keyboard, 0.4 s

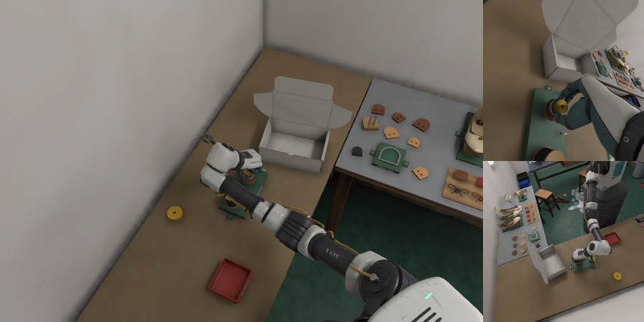R -29 1163 780, -1 100 0, 78 1 63, 25, tips 15 27 124, 24 67 126, 6 67 125, -10 40 64, -21 40 57. Base. Camera 2051, -3 82 58, 100 4 0

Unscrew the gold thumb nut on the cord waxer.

> d1 f1 w1 q42 x15 ring 0 0 -4 little 1 1 -2
